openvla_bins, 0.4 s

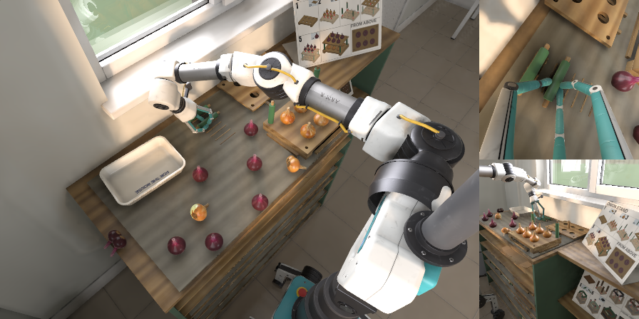R -128 -141 1230, 36 18 92, 71 58 -39, 14, tips 0 -24 200, 6 5 199, -6 5 200. Base. Camera 969, -1 -56 -83

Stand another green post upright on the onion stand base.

129 121 118 128 128 128 0 128 128 128 128 128 128 128 128 128 128 128 128
